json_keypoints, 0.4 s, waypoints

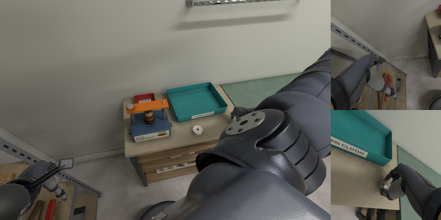R 185 -656 26, 2 1 -100, 71 -71 0, 12, tips 15 27 125, 15 64 125, 7 44 65, -10 41 57, -22 40 53. L 421 120 202, 0 0 -100, -100 0 0, 96, tips 15 12 123, 21 -106 124, 4 -106 125, -13 -107 122, -28 -104 102. Base. Head -43 50. Camera 106 -52 685, 47 -44 -77, -68 -73 0
{"right": {"points": [182.9, -658.0, 146.4, 173.4, -645.1, 26.4, 196.1, -667.9, 26.4], "thumb": [15.3, 26.6, 124.5], "index": [15.1, 63.5, 125.4], "middle": [6.7, 44.0, 65.2], "ring": [-10.0, 41.1, 57.4], "little": [-21.7, 40.4, 52.5]}, "left": {"points": [420.3, 119.9, 321.5, 362.6, 120.1, 201.4, 478.6, 120.2, 201.7], "thumb": [15.1, 12.0, 123.1], "index": [21.1, -105.7, 124.2], "middle": [4.0, -106.2, 125.3], "ring": [-12.5, -106.9, 121.5], "little": [-28.1, -104.4, 102.2]}, "base": [0.0, 0.0, 0.000], "head": [-0.750, 0.876]}

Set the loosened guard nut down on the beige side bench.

{"right": {"points": [154.8, -687.4, 139.5, 176.1, -653.7, 25.9, 190.0, -668.0, 26.0], "thumb": [16.2, 38.8, 121.7], "index": [16.7, 51.8, 121.8], "middle": [6.7, 45.0, 62.7], "ring": [-9.9, 42.7, 55.7], "little": [-21.9, 41.8, 50.6]}, "left": {"points": [420.2, 119.8, 321.3, 362.4, 120.0, 201.2, 478.4, 120.2, 201.4]}, "base": [-0.1, 0.0, 0.000]}
